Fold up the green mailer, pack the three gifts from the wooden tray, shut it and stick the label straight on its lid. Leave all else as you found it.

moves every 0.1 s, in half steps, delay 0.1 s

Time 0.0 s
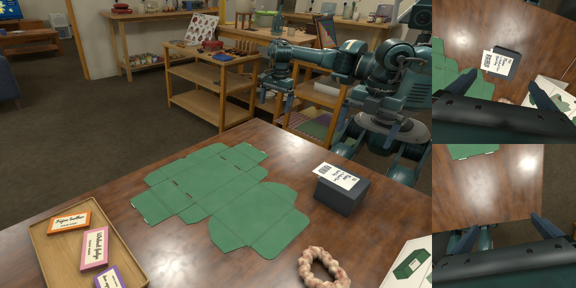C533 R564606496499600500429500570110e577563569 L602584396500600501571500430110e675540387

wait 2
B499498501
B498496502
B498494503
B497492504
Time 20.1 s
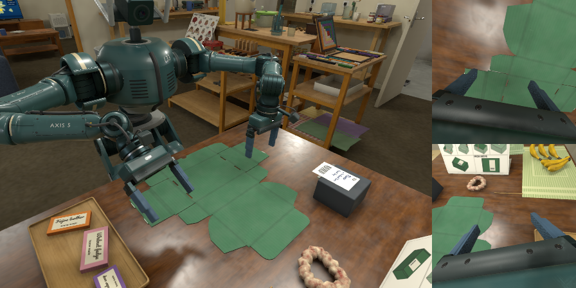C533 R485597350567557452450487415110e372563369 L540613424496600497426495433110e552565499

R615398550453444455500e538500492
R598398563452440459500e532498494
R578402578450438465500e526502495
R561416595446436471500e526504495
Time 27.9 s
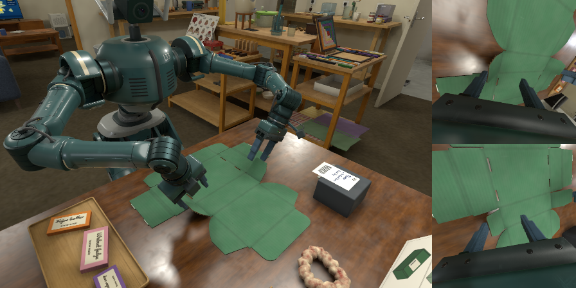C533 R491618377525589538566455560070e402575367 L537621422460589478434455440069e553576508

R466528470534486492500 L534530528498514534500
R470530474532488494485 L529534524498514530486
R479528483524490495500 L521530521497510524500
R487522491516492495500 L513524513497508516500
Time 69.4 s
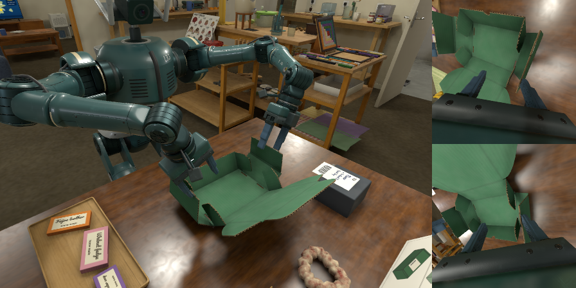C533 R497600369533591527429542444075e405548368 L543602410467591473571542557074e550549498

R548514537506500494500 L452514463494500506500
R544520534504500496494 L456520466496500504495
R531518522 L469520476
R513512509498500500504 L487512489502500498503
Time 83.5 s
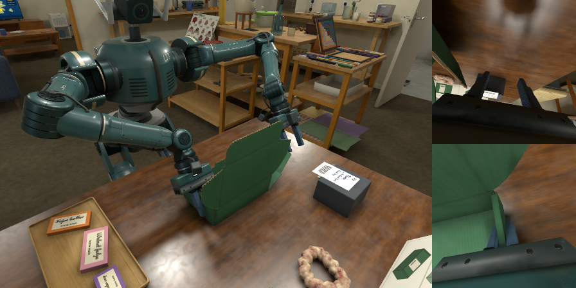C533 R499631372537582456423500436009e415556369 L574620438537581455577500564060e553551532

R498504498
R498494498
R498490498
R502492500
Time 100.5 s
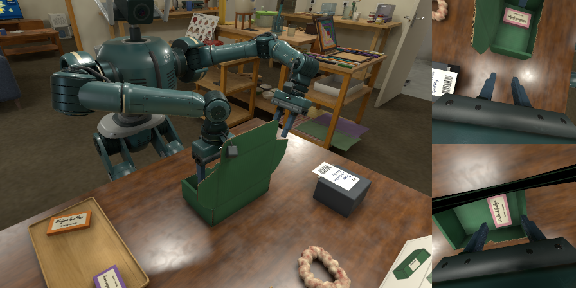C533 R503610386500600500424500435070e428546376 L552599427468591472435500576034e553549515

R393474476500534500500
R387492476500556502500
R383504476500572502500e385492484
R381510477500580502503e381496493
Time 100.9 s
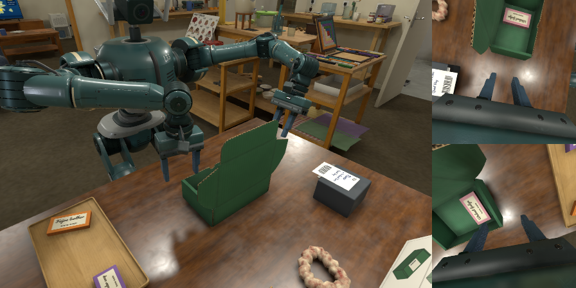C533 R482603380500600500411500455070e407542370 L552599427468591472435500576034e553549515

R381512477500584502500e382504501
R381512477500584502500
R381512477500586502500
R381512477500586502500
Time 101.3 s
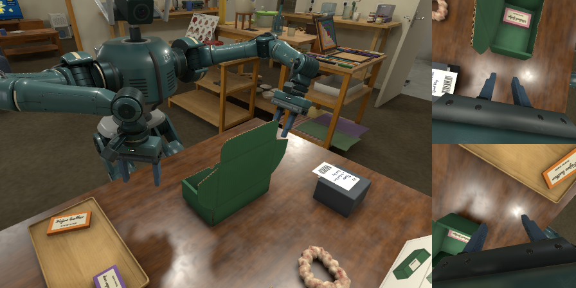C533 R454605374501600500402501520073e382543370 L552599427468591472435500576034e553549515

R382512474500584502500
R382512474498584502500
R381512477498584504500
R387512478500582502500
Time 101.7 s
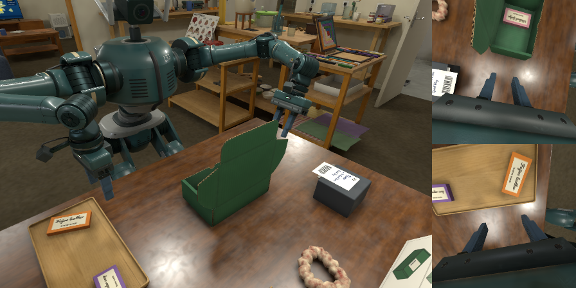C533 R429608368501600500432501573073e356552376 L552599427468591472435500576034e553549515

R407518481500568502500
R431526486500548502500
R462528492500526502500
R486524497500510502500
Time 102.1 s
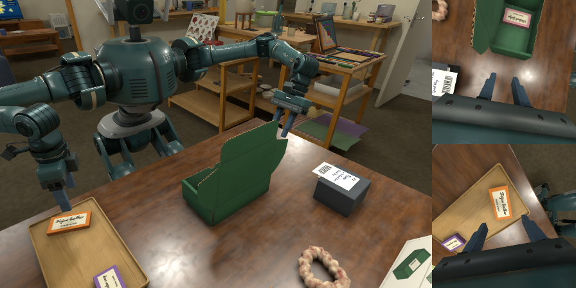C533 R411612365501600500470500595073e340565387 L552599427468591472435500576034e553549515

R500514498
hold
hold
hold
R498512498
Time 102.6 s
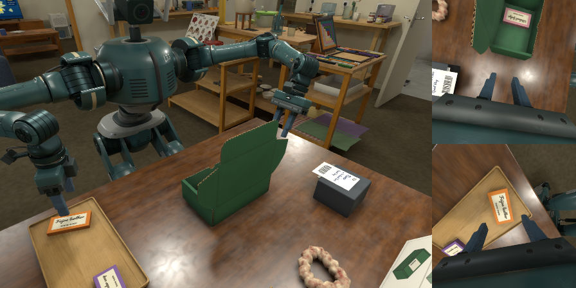C533 R410615364500600500471500596073e339566388 L552599427468591472435500576034e553549515

R498526496500500500497
R498542494
R498550494
R498554496
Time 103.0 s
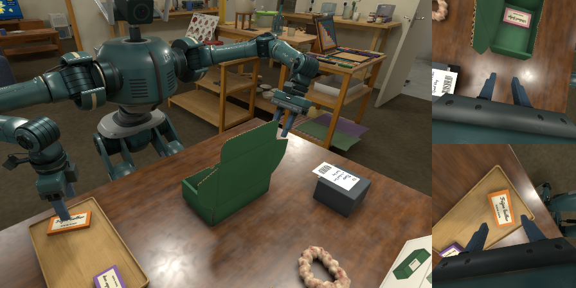C533 R410620364500600501471499596070e339566388 L552599427468591472435500576034e553549515

R500554498
R500544500
R500532500
R500516500
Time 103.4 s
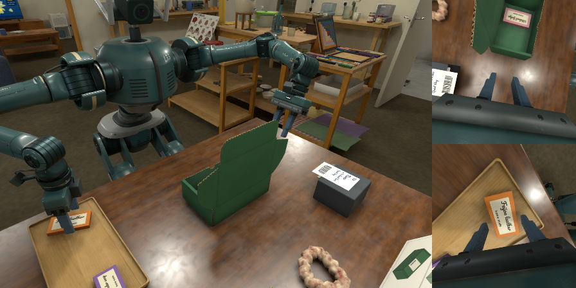C533 R410631363500600501471499596070e339566387 L552599427468591472435500576034e553549515

hold
hold
R500500500500500500471
hold
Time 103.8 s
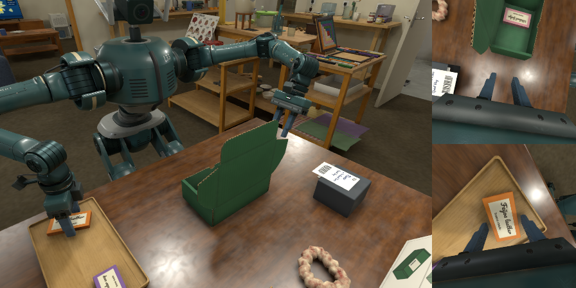C533 R410633363500600500471500596070e339566387 L552599427468591472435500576034e553549515

hold
hold
hold
hold
R500482500
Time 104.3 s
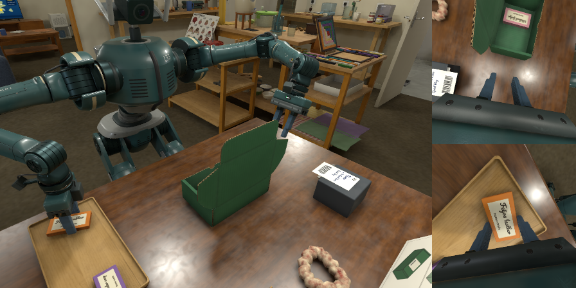C533 R410633363500600500471500596054e339566387 L552599427468591472435500576034e553549515

R502464500
R508442504
R520426507
R541418512
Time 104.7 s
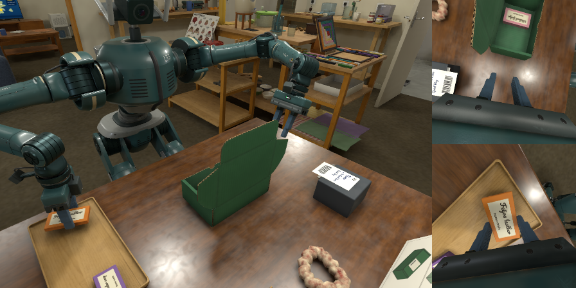C533 R411626363500600500471500596054e339566388 L552599427468591472435500576034e553549515

R561420519500496500500
R578436526500484500500
R590454529500470500500
R600476533500454500500
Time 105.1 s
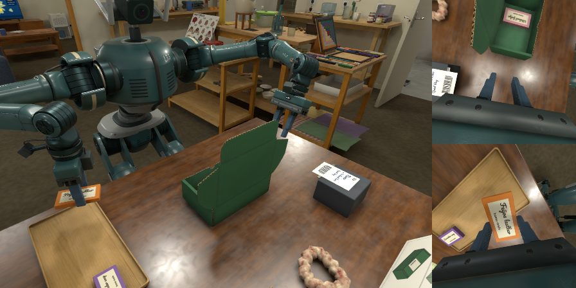C533 R422609367500600500467500594054e348559380 L552599427468591472435500576034e553549515

R606492536502440500500e600454454
R608500536502432498500e606458462
R608500536502432498500e613462472
R610500536500432498500
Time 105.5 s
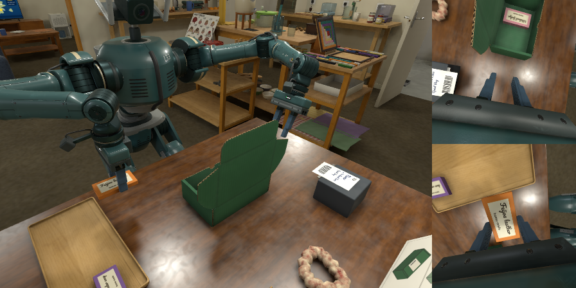C533 R444606375499600500432499573054e369549371 L552599427468591472435500576034e553549515

R610500536500432498500
R610500536502432498500
R610500536502432498500
R612502536500432498500
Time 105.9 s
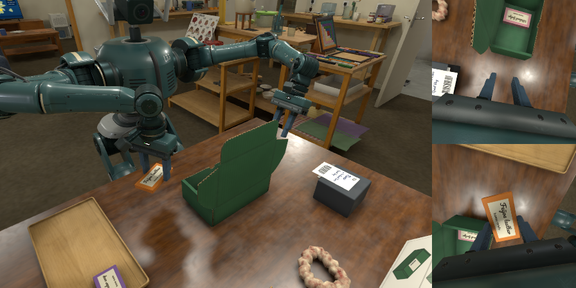C533 R465606383499600500407499538054e394545368 L552599427468591472435500576034e553549515

R612502536500432498500e611500520
R610500536500432498500e610502528
R610498536502432498500e608508536
R610500534502434498500
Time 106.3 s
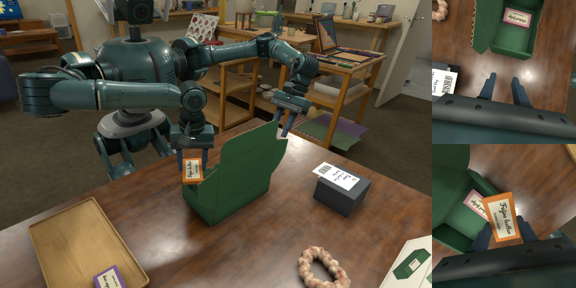C533 R491606392499600500402499482054e419545372 L552599427468591472435500576034e553549515

R606504532500436498500
R592514529500450498500
R573524522500466498500
R551528513500482498500
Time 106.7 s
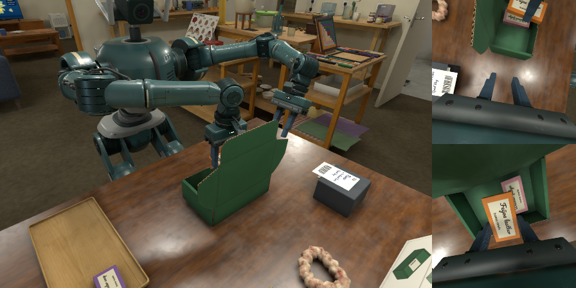C533 R513607400499600501419500442054e440549383 L552599427468591472435500576034e553549515

R530526506
R512516501
hold
hold
